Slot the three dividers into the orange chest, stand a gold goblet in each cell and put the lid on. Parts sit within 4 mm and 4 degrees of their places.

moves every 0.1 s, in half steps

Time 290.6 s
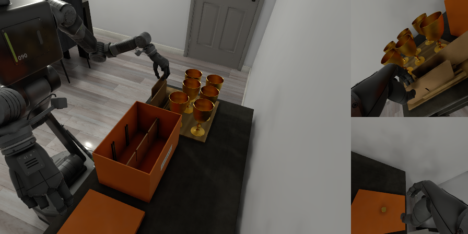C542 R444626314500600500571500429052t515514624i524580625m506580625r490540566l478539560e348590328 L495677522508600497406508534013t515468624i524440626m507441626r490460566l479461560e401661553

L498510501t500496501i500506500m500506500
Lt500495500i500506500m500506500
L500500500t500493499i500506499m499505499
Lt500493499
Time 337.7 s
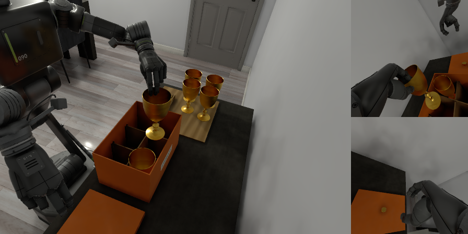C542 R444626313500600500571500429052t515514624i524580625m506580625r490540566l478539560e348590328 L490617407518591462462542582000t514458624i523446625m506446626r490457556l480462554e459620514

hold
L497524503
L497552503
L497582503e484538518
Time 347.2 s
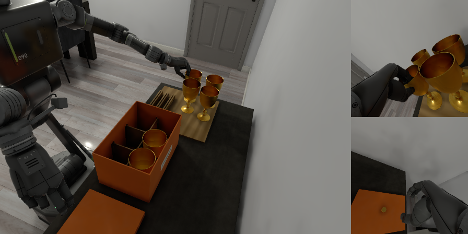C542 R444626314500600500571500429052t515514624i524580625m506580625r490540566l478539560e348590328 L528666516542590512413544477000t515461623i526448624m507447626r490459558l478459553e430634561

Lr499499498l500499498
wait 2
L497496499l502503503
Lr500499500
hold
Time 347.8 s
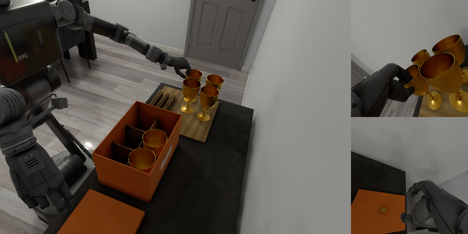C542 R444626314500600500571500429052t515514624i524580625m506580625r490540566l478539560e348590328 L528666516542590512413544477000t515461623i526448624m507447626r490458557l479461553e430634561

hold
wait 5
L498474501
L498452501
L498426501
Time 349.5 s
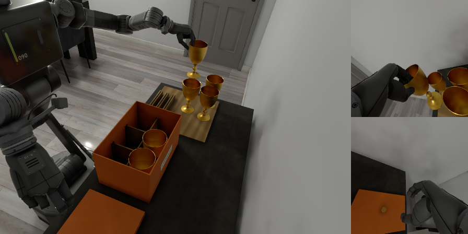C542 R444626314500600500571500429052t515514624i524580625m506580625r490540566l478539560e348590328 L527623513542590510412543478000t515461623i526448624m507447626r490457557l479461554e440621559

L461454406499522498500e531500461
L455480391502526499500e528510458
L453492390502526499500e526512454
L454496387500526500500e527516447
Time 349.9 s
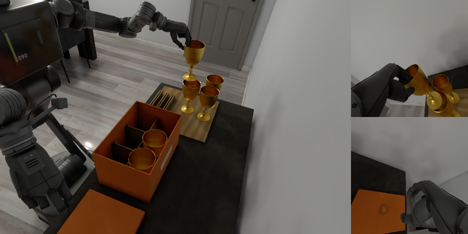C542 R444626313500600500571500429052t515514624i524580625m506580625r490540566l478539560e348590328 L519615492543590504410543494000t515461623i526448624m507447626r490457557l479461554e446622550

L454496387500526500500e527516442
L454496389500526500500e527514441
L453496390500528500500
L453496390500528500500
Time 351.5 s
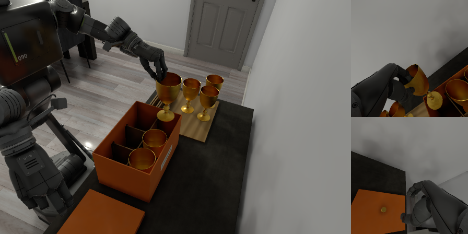C542 R444626313500600500571500429052t515514624i524580625m506580625r490540566l478539560e348590328 L494617427539591483418542539000t515461623i526448624m507447626r490457557l479461554e456627511

hold
hold
L500498504
hold
hold
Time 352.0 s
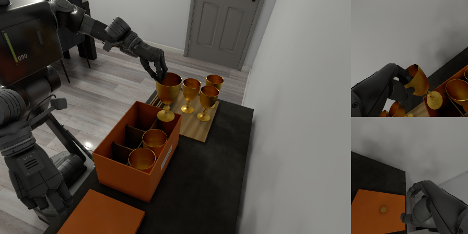C542 R444626313500600500571500429052t515514624i524580625m506580625r490540566l478539560e348590328 L494617427539591483418542539000t515461623i526448624m507447626r490457557l479461554e456627511

hold
L497526503
L497554503
L497584503
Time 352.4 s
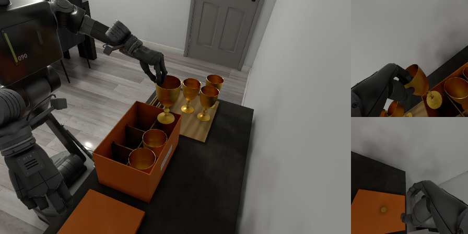C542 R444626313500600500571500429052t515514624i524580625m506580625r490540566l478539560e348590328 L494620427539591483418542539000t515461623i526448624m507447626r490457557l479461554e455630513

L500592504
L497604503e470546532
L497606503
L497600503
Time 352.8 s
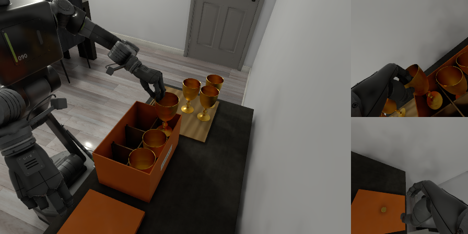C542 R444626313500600500571500429052t515514624i524580625m506580625r490540566l478539560e348590328 L494640427539591483418542539000t515461623i526448624m507447626r490457557l479461554e449639519

L499592503
L499580503
L499570503
L499560503e484518509
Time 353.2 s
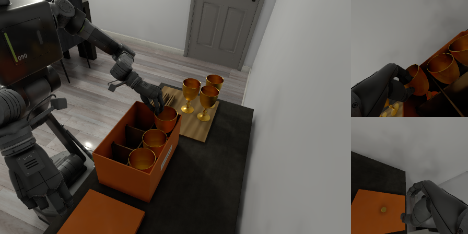C542 R444626313500600500571500429052t515514624i524580625m506580625r490540566l478539560e348590328 L494660428539591484418542539000t515461623i526448624m507447626r490457557l479461554e443647522

L499548503
L499526503
hold
hold
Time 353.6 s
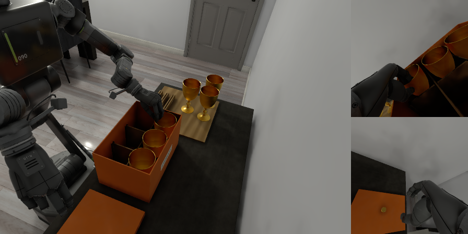C542 R444626313500600500571500429052t515514624i524580625m506580625r490540566l478539560e348590328 L494667427539591483418542539000t515461623i526448624m507447626r490457557l479461554e441648523

hold
hold
L501500502
L502504499
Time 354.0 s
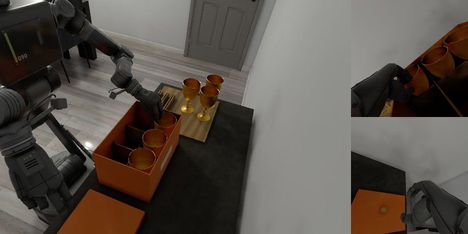C542 R444626313500600500571500429052t515514624i524580625m506580625r490540566l478539560e348590328 L494667427539591483418542539000t515461623i526448624m507447626r490457557l479461554e441648523

L502504499
hold
hold
hold
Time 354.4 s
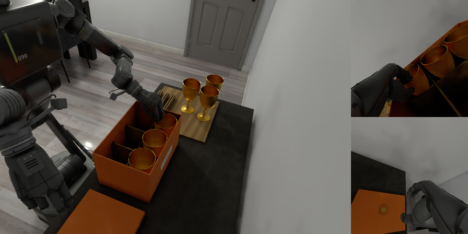C542 R444626313500600500571500429052t515514624i524580625m506580625r490540566l478539560e348590328 L494668427539591483418542539000t515461623i526448624m507447626r490457557l479461554e441649522

Lt498503499i500492501m500492500l500501501
Lt496517500i499492501
Lt496519500i499492501m500492500
L499500503t498516500i500492500m500491500
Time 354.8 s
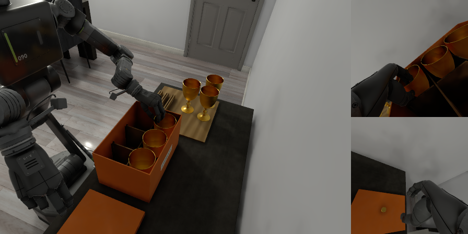C542 R444626313500600500571500429052t515514624i524580625m506580625r490540566l478539560e348590328 L494667427539590483418543539018t512474623i525441625m507440626r490457556l479462554e441649522

Lt500499501i499495500m499496500
Lt501492501i498498500m498499500
Lt501491501i497500500
Li497500500
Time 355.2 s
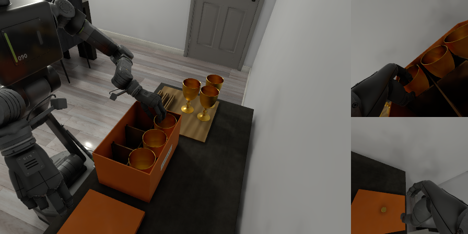C542 R444626313500600500571500429052t515514624i524580625m506580625r490540566l478539560e348590328 L495668427539590483418543539020t512472624i523437625m505436626r490457556l479463554e441649522

Li498500500
hold
Lm499500500
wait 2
L499470503t503506500i502495500m502495500r500503510l500499503
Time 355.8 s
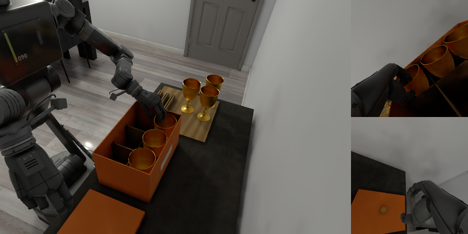C542 R444626313500600500571500429052t515514624i524580625m506580625r490540566l478539560e348590328 L494668427539590483418543539019t512470624i521436625m504436626r490457557l479462555e441649522

L500438504
L504406509t502504500m502496500
L511396519i501498500r500500502l501500502e534454503
L531412547500502500500
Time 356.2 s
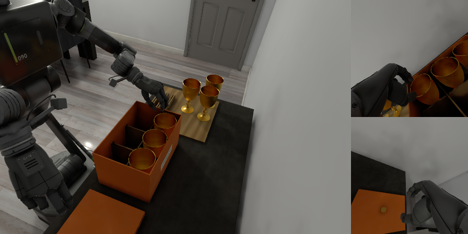C542 R444626313500600500571500429052t515514624i524580625m506580625r490540566l478539560e348590328 L496650429539590483419543539029t515475624i523431625m506431626r490460566l479462558e446643522

L552442576
L567472595498502501500l500499501
L569490599498502501500
L572498602498504501500
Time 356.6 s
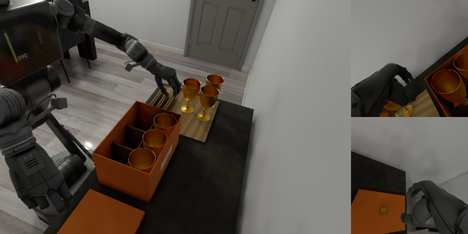C542 R444626313500600500571500429052t515514624i524580625m506580625r490540566l478539560e348590328 L509645447539591482419542540029t515475624i524431625m506431626r490460566l479461559e446636536

L571498598e486462578
L571498600499502498500e485458572
L570498601499502498500
L570496601
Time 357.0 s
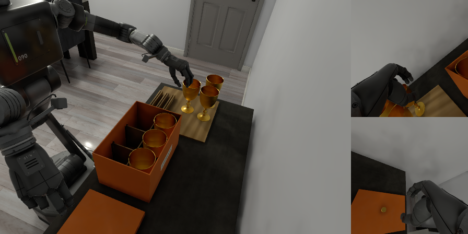C542 R444626313500600500571500429052t515514624i524580625m506580625r490540566l478539560e348590328 L523645466539590481420543542029t515475624i524431625m506431626r490460566l479461559e443628550

L570498601500502500500
L571498598500504500500
L571498598
L571498598497502499500
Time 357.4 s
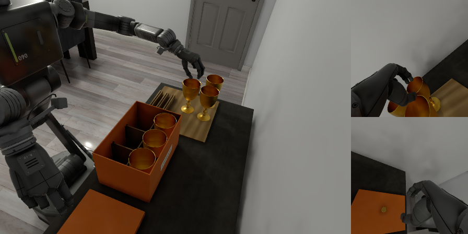C542 R444626314500600500571500429052t515514624i524580625m506580625r490540566l478539560e348590328 L538645486538590480421543543029t515475624i524431625m506431626r490460566l479461559e441621557

L569498599497502499500
L568496597499504498500
L568500597
L565516590
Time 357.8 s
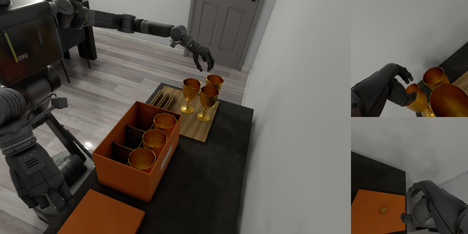C542 R444626314500600500571500429052t515514624i524580625m506580625r490540566l478539560e348590328 L552646505538590478422544544029t515475624i524431625m506431626r490460566l479461559e443618557

L556536578500502500500
L534550549
L515550524
L501532506
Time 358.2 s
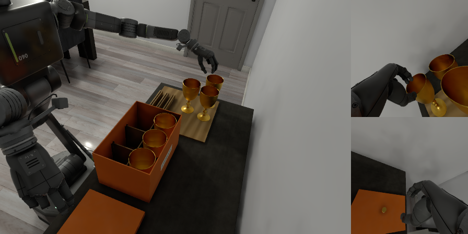C542 R445626314500600500571500429052t515514624i524580625m506580625r490540566l478539560e348590328 L558655514537590478422543545029t515475624i524431625m506431626r490460566l479461559e446622551

hold
hold
L497496499
hold
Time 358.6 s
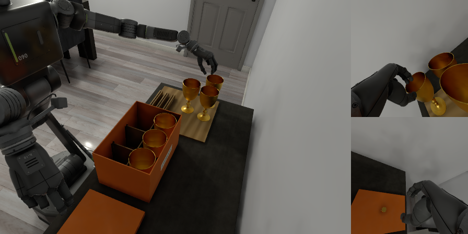C542 R444626314500600500571500429052t515514624i524580625m506580625r490540566l478539560e348590328 L558656514538590478422544545029t515475624i524431625m506431626r490460566l479461559e446622550

L498508496t500495500i500505500m500506500
L496528495
L496544495499500498500t500495500i500505500m500506500
L497544499t500496500i500505500m500506500
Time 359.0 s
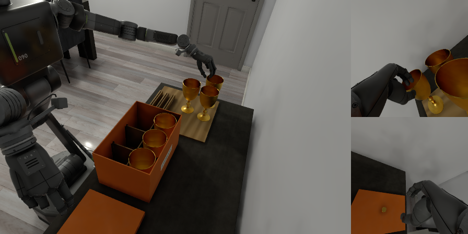C542 R444626314500600500571500429052t515514624i524580625m506580625r490540566l478539560e348590328 L558662514538590478422544545018t515470624i524436625m506438626r490460566l479461559e446625549

L498532501t500496500i500505500m500506500
L497520499t500496500i500505500m500506500
L497508499t500495500i500505500m500506500
Lt500495500i500505500m500506500
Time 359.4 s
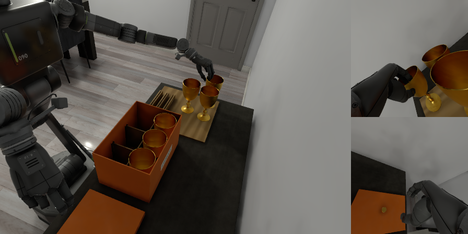C542 R444626314500600500571500429052t515514624i524580625m506580625r490540566l478539560e348590328 L558666513538590478422544545007t515465625i524442625m506444626r490460566l479461559e446627547

Lt500495500i500505500m500505500
Lt500501500i500506500m500503499
Lt501492497i499503498m500505497
L498498501t503476490i497510495m499512493r500500498l500500498
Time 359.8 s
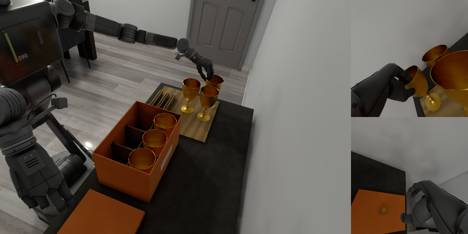C542 R444626314500600500571500429052t515514624i524580625m506580625r490540566l478539560e348590328 L558666513538590478422544545000t515463624i523448625m507448625r490460566l479461559e446627547

Lt505462480i496514492m498517489r500500497
Lt505461478i496517491m497519488r500500497l501500497
Li497518491r500500497
Lt505464479m497520487r500500497l501499498
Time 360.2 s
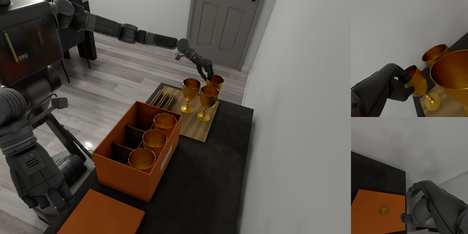C542 R444626314500600500571500429052t515514624i524580625m506580625r490540566l478539560e348590328 L558667513538590478422544545000t516460623i523447625m507448625r490460563l479461556e446627547

Lr500500497l501499498
Lr500500497l500500498
Ll500500498
L496492500r500499497l500500498
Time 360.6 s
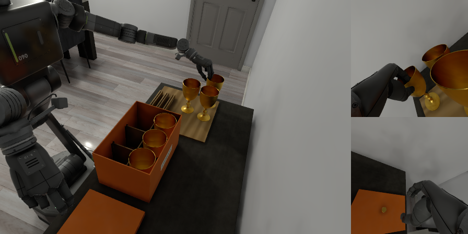C542 R444626314500600500571500429052t515514624i524580625m506580625r490540566l478539560e348590328 L558667514538590478422544545000t516460623i520447625m507449625r490460559l479460553e446627547

L495492498
hold
Lt504465480i498519490r500499499l500499499
hold
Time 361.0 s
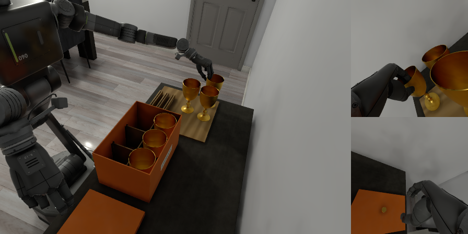C542 R444626314500600500571500429052t515514624i524580625m506580625r490540566l478539560e348590328 L558666513538590478422544545000t516460623i524447625m507449625r490459557l479460552e445627547

hold
L497494499i495516492r499499499l502503503
Lt503464479
hold
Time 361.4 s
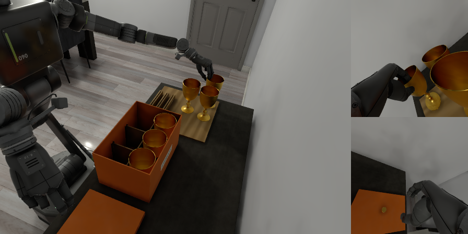C542 R444626314500600500571500429052t515514624i524580625m506580625r490540566l478539560e348590328 L558666513538590478422544545000t515460623i522447625m507449625r490458557l480462554e445627547

hold
Lt504465480
hold
hold
hold
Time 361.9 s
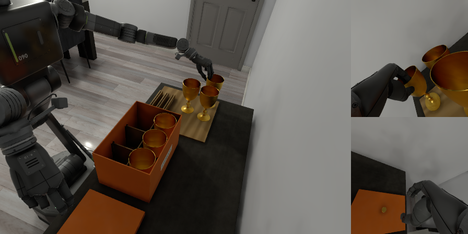C542 R444626314500600500571500429052t515514624i524580625m506580625r490540566l478539560e348590328 L558666513538590478422544545000t515459623i521447625m507449625r490458557l480462554e445627547

hold
L497474499
L497452499e503474516
L498424501
